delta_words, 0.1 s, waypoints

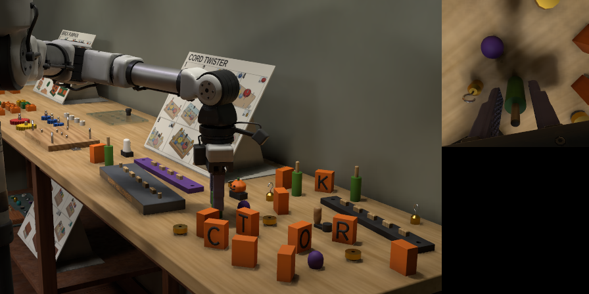R -6 401 1225, -1 100 0, 13 0 -99, 34. Base. Camera 434, 0 23 97, 100 0 0

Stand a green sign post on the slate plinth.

R up 1 tipaway 0 close 34 B499500500
